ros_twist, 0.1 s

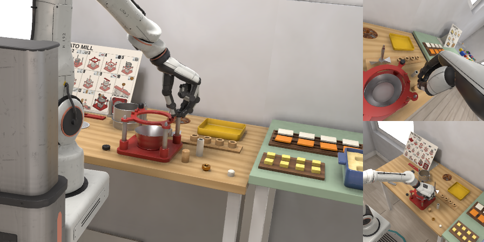R 514 -237 169, 3 -3 -100, 55 -84 4, 7, tips 21 50 177, 34 81 178, 9 77 178, -14 60 79, -31 60 72. Base. Camera -944 -441 596, 95 13 -30, 16 -98 8

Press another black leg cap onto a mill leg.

twist: {linear: {x: -0.084, y: 0.086, z: -0.009}, angular: {x: -0.02, y: 0.01, z: -0.15}}
gripper: {position: 0.000}
thumb: {thumb_x: 0.000, thumb_y: 0.000, thumb_z: 0.000}
index: {index_x: 0.000, index_y: 0.000, index_z: 0.000}
middle: {middle_x: 0.000, middle_y: 0.000, middle_z: 0.000}
ring: {ring_x: 0.000, ring_y: 0.000, ring_z: 0.000}
little: {little_x: 0.000, little_y: 0.000, little_z: 0.000}
cmd_vel: {linear: {x: 0.000, y: 0.000}, angular: {z: 0.00}}
